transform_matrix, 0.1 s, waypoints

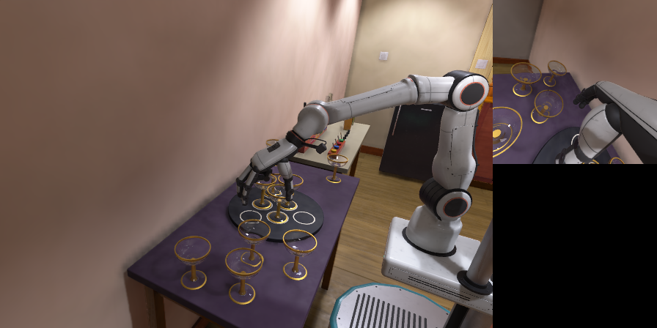R 565 313 182, -1 -1 -100, 80 60 -2, 124, tips 21 -6 177, 33 139 178, 9 139 178, -14 57 94, -31 57 83. Base. Camera 245 1079 674, 42 -81 -42, -87 -48 5
matrix: -0.602 0.798 -0.011 0.565 0.799 0.602 -0.014 0.313 -0.004 -0.018 -1.000 0.182; gripper: 0.124; thumb: 0.021 -0.006 0.177; index: 0.033 0.139 0.178; middle: 0.009 0.139 0.178; ring: -0.014 0.057 0.094; little: -0.031 0.057 0.083
base: 0.000 0.000 0.000

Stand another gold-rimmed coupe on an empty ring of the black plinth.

matrix: -0.636 0.772 -0.006 0.562 0.772 0.636 0.001 0.366 0.004 -0.004 -1.000 0.182; ring: -0.014 0.057 0.093; little: -0.031 0.056 0.084
